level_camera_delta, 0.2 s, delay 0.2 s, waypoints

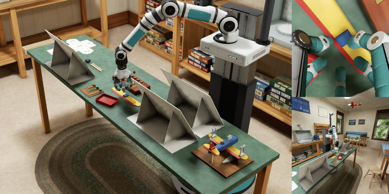R -138 1321 2222, 5 100 3, 64 -1 -77, 44, tips 0 -30 147, 29 -9 147, 18 24 147, -17 24 146, -29 -9 147. Base. Camera 1395, 0 53 85, 100 0 0

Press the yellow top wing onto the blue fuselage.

R510524502500502501499t500500500i500500500m500500500r500499500l500500500 B500500500
